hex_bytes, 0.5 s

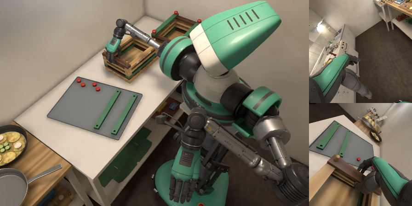R -269 1099 1259, -2 100 2, -62 0 -79, 36, tips 15 21 125, 24 72 126, 6 72 126, -10 42 57, -20 37 57. L 55 793 341, 1 100 -1, 33 0 94, 96, tips 15 12 123, 21 -106 124, 4 -106 125, -13 -107 122, -28 -104 102. Base. Camera 1244, -2 77 63, 100 3 0

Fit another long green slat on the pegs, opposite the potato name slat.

7F485A70C8077EA87B9338008008008008008008008008008027F383E7F1805811800800800800800800000800800800800800800800800800800800800800800800800800800
